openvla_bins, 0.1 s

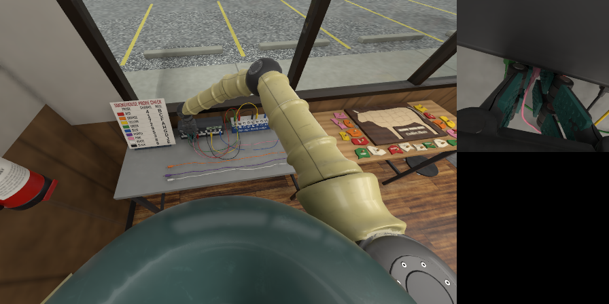R -237 -93 1014, 0 57 82, 99 -13 9, 12. Base. Head -6 55. Camera 826, 0 -57 -82

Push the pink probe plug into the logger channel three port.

127 126 129 128 128 128 0 128 128 128 128 128
